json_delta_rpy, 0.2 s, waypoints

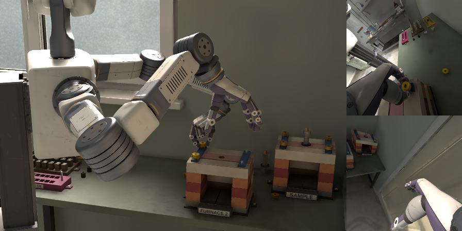R 420 -380 491, 0 0 -100, 100 0 0, 96, tips 15 -12 123, 21 106 124, 4 106 125, -13 107 122, -28 104 102. L 567 249 208, 0 0 -100, 98 -21 0, 20, tips 15 -29 124, 24 -64 125, 6 -63 126, -10 -43 56, -22 -42 51. Base. Camera -41 -1502 896, 26 92 -30, 96 -27 0

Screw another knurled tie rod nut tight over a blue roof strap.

{"right": {"position": {"x": -0.3, "y": -0.5, "z": -0.3}, "thumb": {"thumb_x": -0.1, "thumb_y": 0.0, "thumb_z": 0.0}}, "left": {"position": {"x": 0.0, "y": 0.0, "z": 2.0}, "rotation": {"roll": 0.0, "pitch": 0.0, "yaw": 1.3}, "grip": 0.06, "thumb": {"thumb_x": -0.5, "thumb_y": -7.5, "thumb_z": -2.0}, "index": {"index_x": -0.5, "index_y": 3.5, "index_z": -1.0}, "middle": {"middle_x": 0.0, "middle_y": 4.0, "middle_z": -1.5}, "ring": {"ring_x": -0.1, "ring_y": -0.3, "ring_z": -0.3}, "little": {"little_x": 0.4, "little_y": 0.0, "little_z": 0.1}}}
